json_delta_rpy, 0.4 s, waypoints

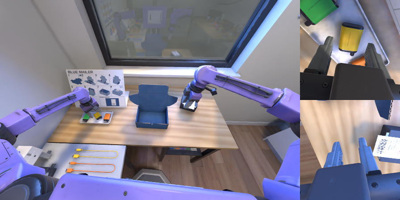R 512 -175 213, -1 13 -99, 100 4 0, 32. L 493 444 52, 0 0 -100, 77 -64 0, 58. Base. Head 5 50. Camera 126 7 683, 64 6 -76, 9 -100 0

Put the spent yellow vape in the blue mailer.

{"right": {"position": {"x": 1.0, "y": 0.1, "z": 0.6}}, "left": {"position": {"x": -0.2, "y": 2.0, "z": -34.0}, "rotation": {"roll": 0.0, "pitch": -0.8, "yaw": -0.6}}, "head": {"pan": 0.0, "tilt": 0.1}}
